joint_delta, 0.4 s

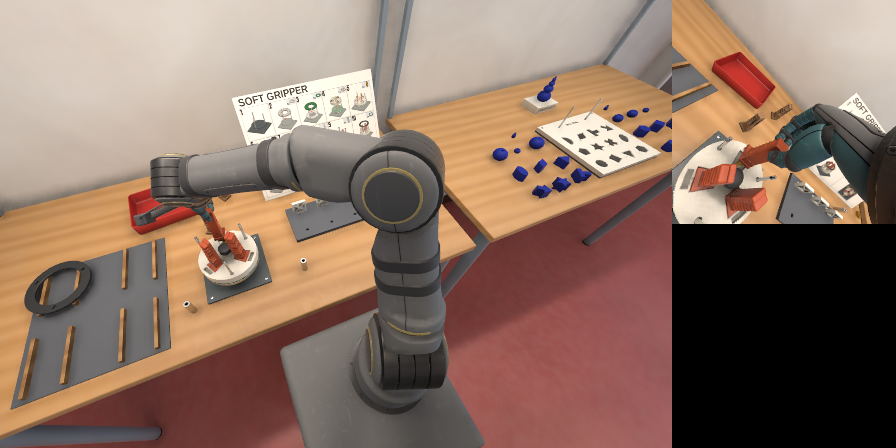R joints 20 23 69 103 -61 53 74, 466 247 190, 0 0 -100, 100 0 0, 14, tips 13 26 105, 17 52 105, 3 52 106. Torso joints 524. Base. Camera 8 131 663, 55 -23 -80, -38 -93 0

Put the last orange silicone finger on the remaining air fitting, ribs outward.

R493516495516465491510486t500512496i500493498m501495498 B500500500
